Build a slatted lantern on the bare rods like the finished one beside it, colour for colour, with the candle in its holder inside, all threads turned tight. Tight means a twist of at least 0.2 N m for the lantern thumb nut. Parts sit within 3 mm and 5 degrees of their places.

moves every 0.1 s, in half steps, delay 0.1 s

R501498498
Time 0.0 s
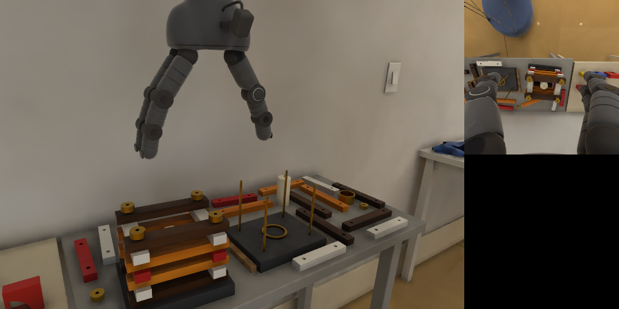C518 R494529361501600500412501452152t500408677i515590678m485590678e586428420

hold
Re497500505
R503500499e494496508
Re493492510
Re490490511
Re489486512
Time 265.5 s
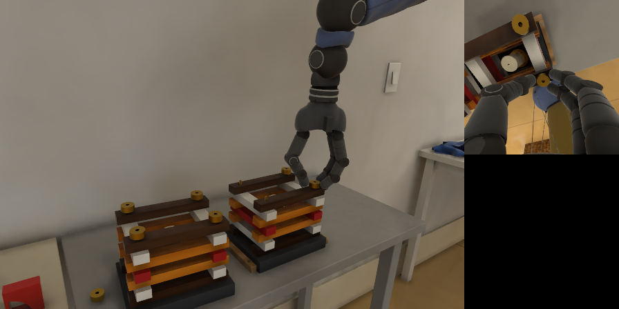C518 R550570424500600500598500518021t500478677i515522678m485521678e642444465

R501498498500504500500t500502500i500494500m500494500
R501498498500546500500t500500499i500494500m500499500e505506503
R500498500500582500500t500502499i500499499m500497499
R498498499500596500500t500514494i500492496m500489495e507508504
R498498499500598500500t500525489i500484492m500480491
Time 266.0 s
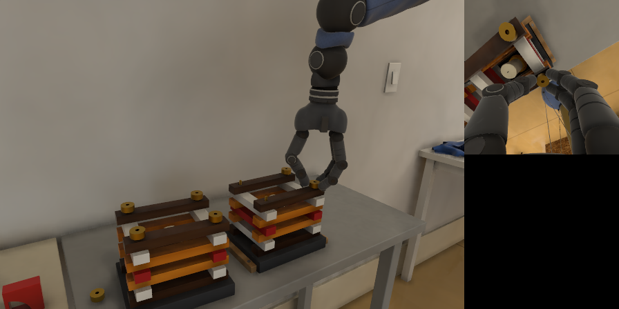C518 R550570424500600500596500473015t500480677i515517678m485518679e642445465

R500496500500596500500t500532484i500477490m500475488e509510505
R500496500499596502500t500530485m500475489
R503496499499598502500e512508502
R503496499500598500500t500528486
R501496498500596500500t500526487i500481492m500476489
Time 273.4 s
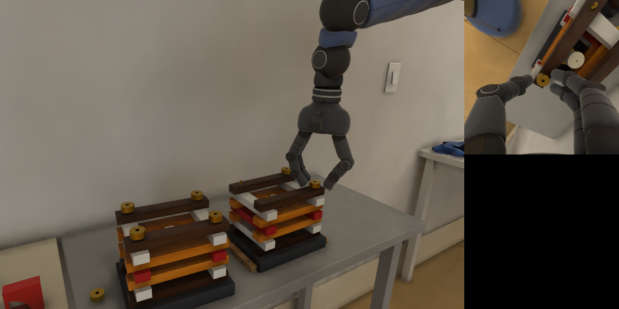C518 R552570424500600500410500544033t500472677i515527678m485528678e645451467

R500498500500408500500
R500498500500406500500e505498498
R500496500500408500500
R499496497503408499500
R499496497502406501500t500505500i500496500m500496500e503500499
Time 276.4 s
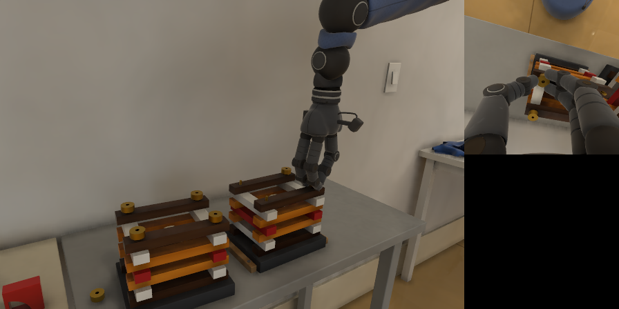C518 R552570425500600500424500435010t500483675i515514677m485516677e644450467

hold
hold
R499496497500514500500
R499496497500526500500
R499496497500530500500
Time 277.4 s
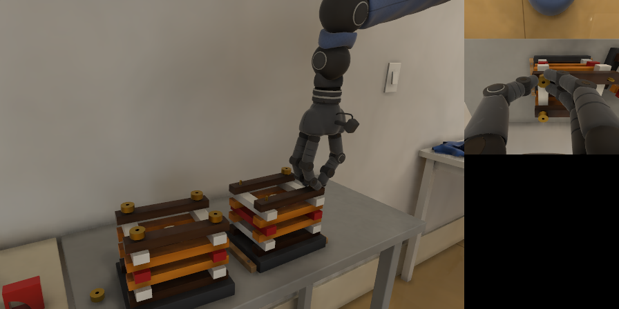C518 R552570424500600500412500452012t500481676i515513677m485519678e644450467

Rt500501500i500500501m500499500
Rt500499500i500502500m500501500
Rt500498500i500503500m500502500
Rt500497499i500504499m500503499
R498496499t500494500i500510500m500506500
Rt500492500i500512501
Rt500495500i500512501
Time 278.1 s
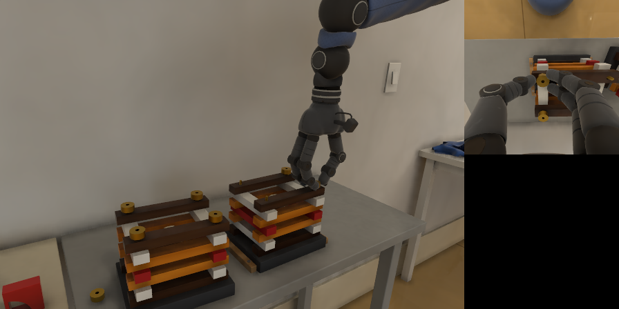C518 R552570424500600500412500453023t500476676i515520677m485524678e644450467

Rt500498500i500506501
Ri500501501
R499490497500498500500t500500501
R494474495500494500500
R480466487502478501500i500499500e488476492
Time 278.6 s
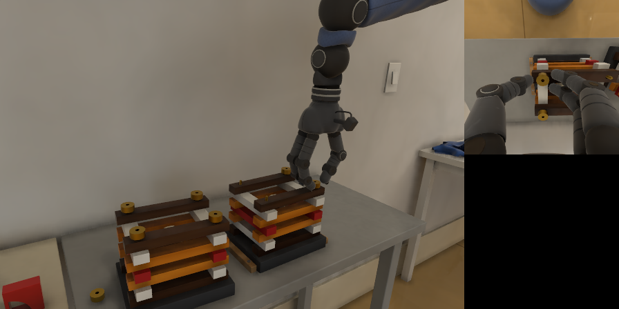C518 R551568424500600500412500452031t500472677i515527678m485526678e645449467

R462468478502456501500e463468488
R448476471502438501500
R440488469500432500500
R438496468500430500500
R440498469502428501500e433486490
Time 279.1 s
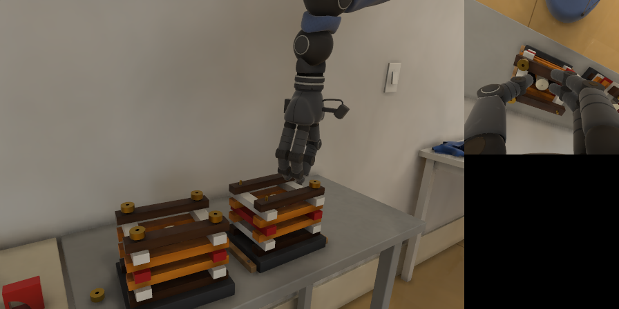C518 R539563419500600500445500417031t500472677i515526678m485526678e633443464

R440496469501430503500e438484486
R440496467501430503500e439490487
R440498469501430503500e440490485
R440498469499430502500
R440496469499430502500
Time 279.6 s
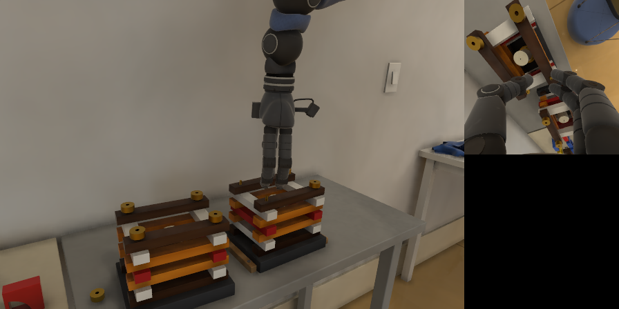C518 R521563410499600499515499401031t500472677i515526678m485526678e610438459

R442496468501430503500
R440498469501428503500e439490478
R440498469499428502500e440488473
R440496469500430500500
R440496469499430502500
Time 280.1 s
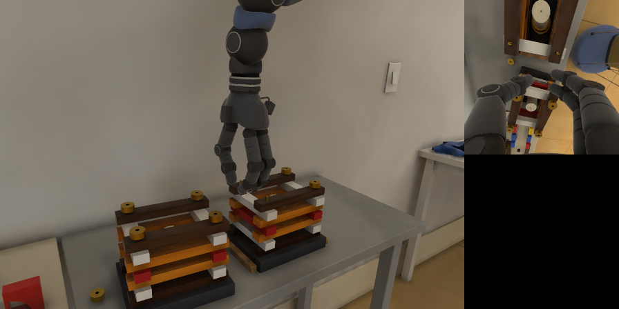C518 R506563403499600498569499428031t500472677i515526678m485526678e596435453

R440496469501430503500
R442498468501430503500e441488465
R440496467499430502500e438484459
R438496468499428502500
R438498468499428502500
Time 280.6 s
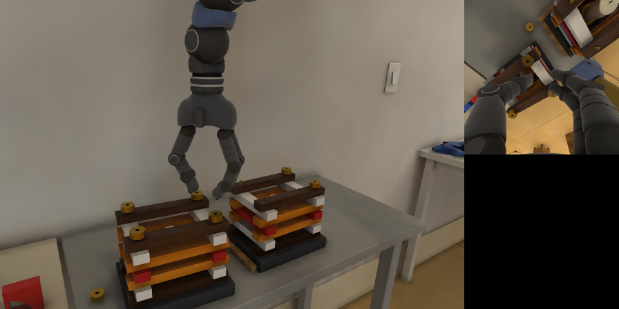C518 R489563396501600497599499486031t500472677i515526678m485526678e579431444

R441498470500430500500
R441496470502430501500
R440496467499430502500e441484445
R440498467499430502500
R440498469502430501500
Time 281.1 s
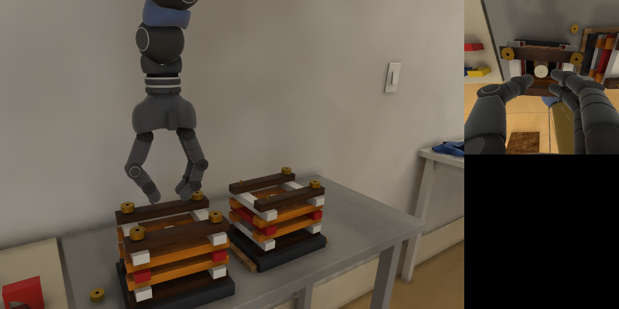C518 R472563388503600497586499551031t500472677i515526678m485526678e562427430

R440496469502430501500
R440496469500430500500
R440498469500428500500
R440498467500428500500
R440500467502430501500
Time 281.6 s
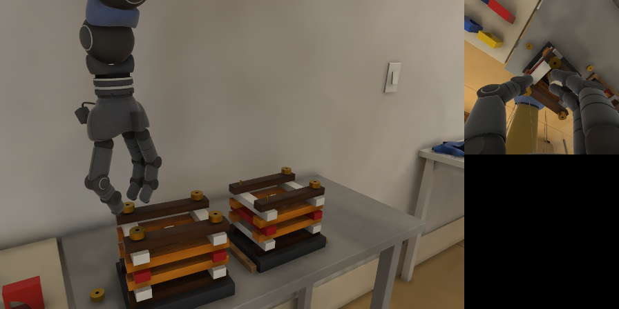C518 R455563380505600499536499593031t500472677i515526678m485526678e547423412

R440506467501430503500
R447530472499438502500e450534458
R461568480500454500500e447562481
R477598488502472501500
R488608492501486503500e458588512
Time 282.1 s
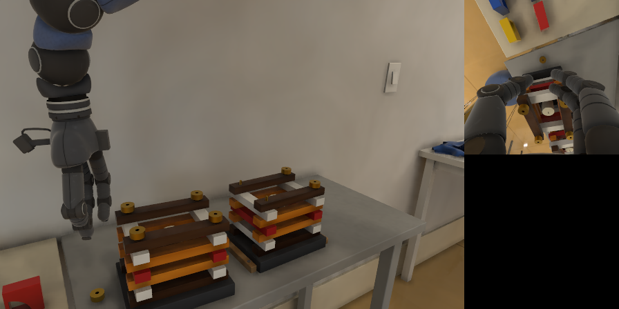C518 R441577374506600502480499598031t500472677i515526678m485526678e530432397

R497606496e468598531
R503600499e472590524
R503582499e477568510
R502558496e482550504
R502532496
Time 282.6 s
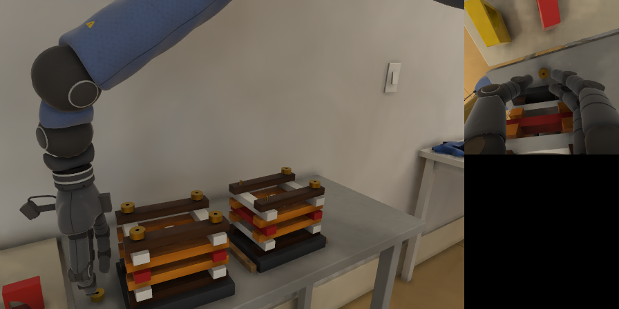C518 R441600373505600502478499598031t500472677i515526678m485526678e524449401

hold
hold
hold
R501498498
R501500498501498498500
R500502500501492498500
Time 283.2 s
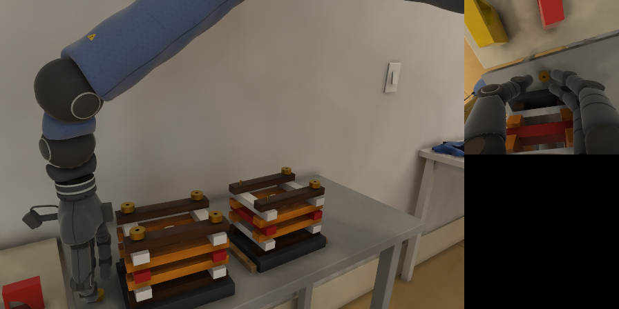C518 R441603373504600502479499598031t500472677i515526678m485526678e523452402

R502506501501488498500
R502514501502484496500e491526500
R502520501502484496500t500505500i500495500m500496500e490540506
R502522501501490498500t500508500i500493500m500493500e491536504
R502518501t500508497i500494498m500494498
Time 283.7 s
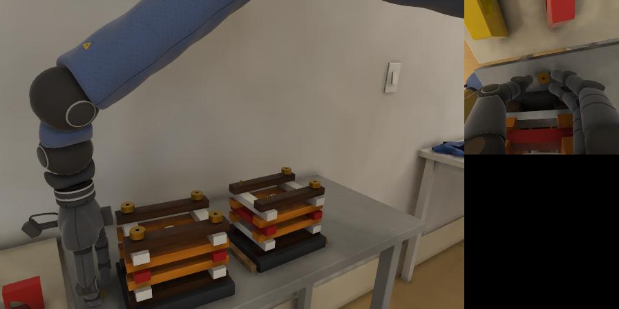C518 R441607374507600504467499594028t500474677i515525678m485525678e521457402

R502510496t500503500i500497500m500497500
R502502496500500500500t500504500i500495500m500496500
Rt500502501i500497501
Rt500503500i500496500m500496500
R501498498t500506498i500495499m500496499
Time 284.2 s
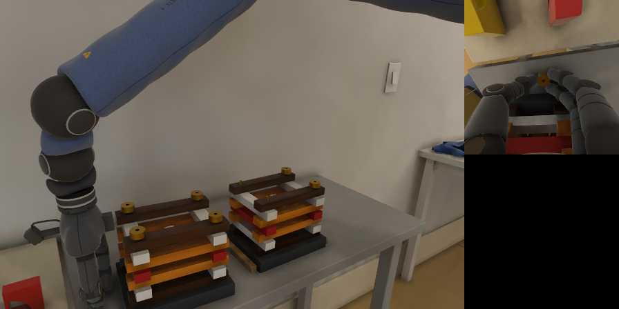C518 R442609374507600504466499594016t500481677i515520678m485519678e521458402

R502486496t500516493i500488495m500489495
R502466496t500523489i500483493m500484493
R501436498t500519491i500485493m500486494
R501412498t500518492i500485494
R499396497m500487495
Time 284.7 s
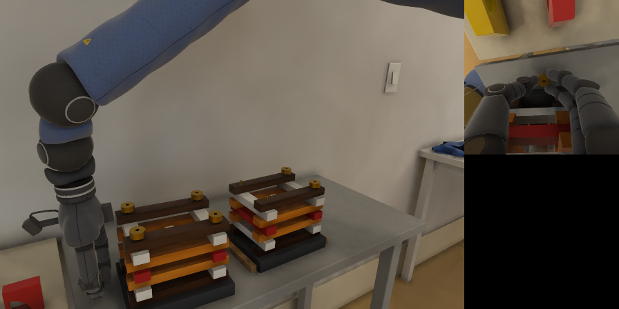C518 R442599374507600504466499594011t500484675i515518677m485517677e524449402

R501392498
R501392498
R504394500
R519402512
R536418526
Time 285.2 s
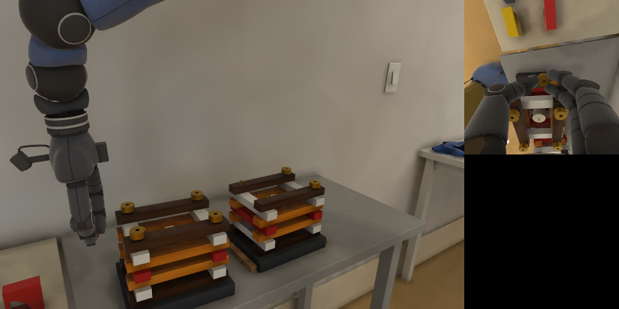C518 R442574374506600504466499594011t500484675i515518677m485517677e531434401

R560452545
R578480558
R586496565
R587498563
R586498560
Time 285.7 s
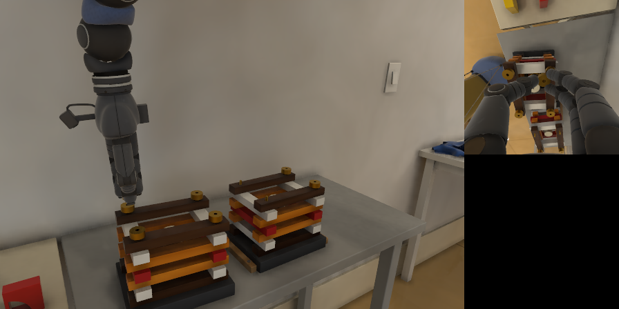C518 R459562387506600504466499594011t500484675i515518677m485517677e548423413

R584496559501502498500
R585498562
R585498562e568488546
R585498562
R583498561
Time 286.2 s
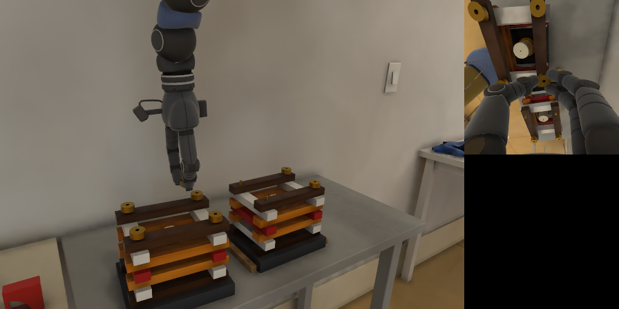C518 R485562406506600504467499594011t500484675i515518677m485517677e573418431

R583502561
R583506561e581528565
R581510557e580536564
R574512554501502498500e572538557
R554504539e558540550
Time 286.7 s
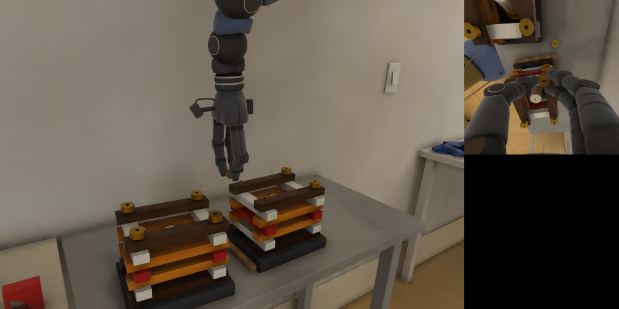C518 R505564422506600503467499594011t500484675i515518677m485517677e591422444

R535502523e537532533
R516502508
hold
hold
R501496498
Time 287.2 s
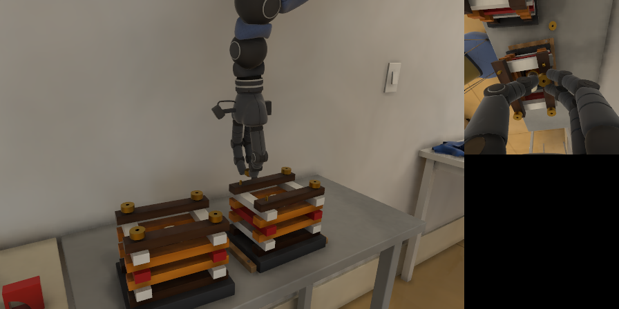C518 R514566428507600503468499595011t500484675i515518677m485517677e600427450

hold
R503496499
hold
hold
hold
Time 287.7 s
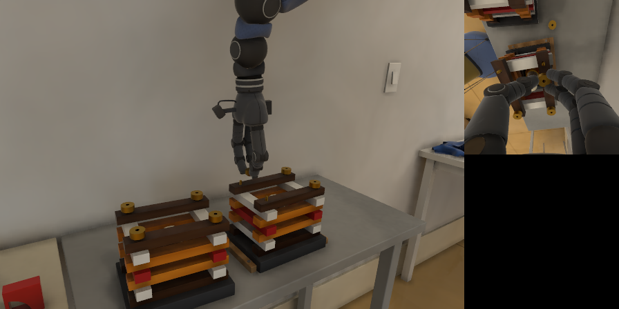C518 R514566428507600503468499595011t500484675i515518677m485517677e601427450

R488498494
R477502488
R473506486
R479508489
R488504494
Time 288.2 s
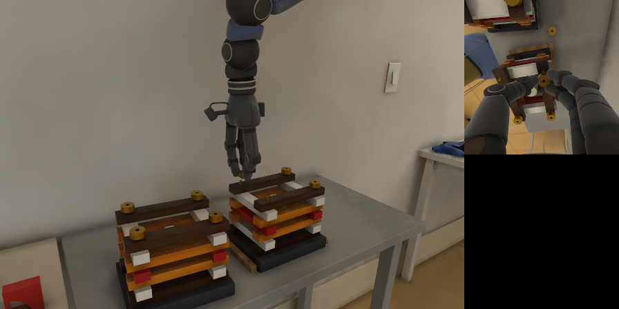C518 R510567427507600503468499595011t500484675i515518677m485517677e596427449

R497500496
hold
Rt500517493
hold
hold
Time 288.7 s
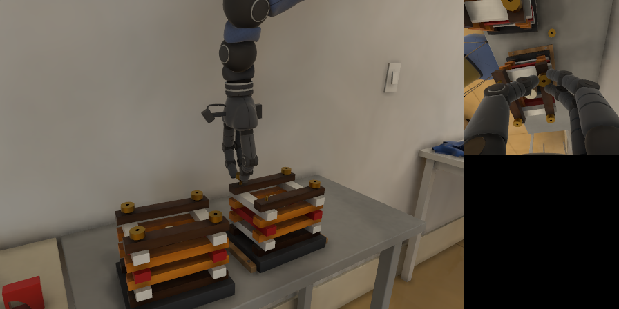C518 R509567426507600503468499595011t500483676i515518677m485517677e595428449

hold
R498498495
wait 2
R501496498
Rt500516494m500488496
R501498498
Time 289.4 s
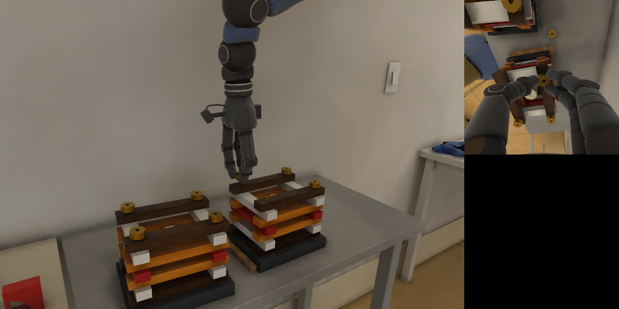C518 R508568426507600503468499595011t500483676i515518677m485517677e594428449

R501502498
R501504498i500486495
R501504498t500515494i500487495m500489496
R501502498t500514494
Rt500513494i500488495m500490496
